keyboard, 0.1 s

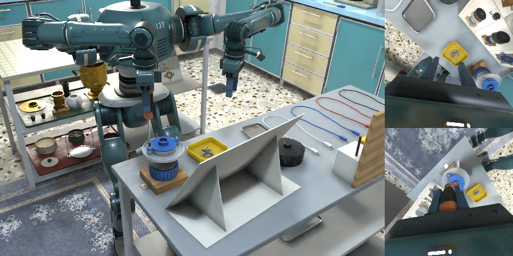R -122 525 998, 0 100 0, -10 0 99, 29. L 148 570 1206, -1 100 0, -38 -1 -93, 47. Base. Camera 822, 1 51 86, 100 -2 0

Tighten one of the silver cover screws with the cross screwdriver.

R> q12 x29
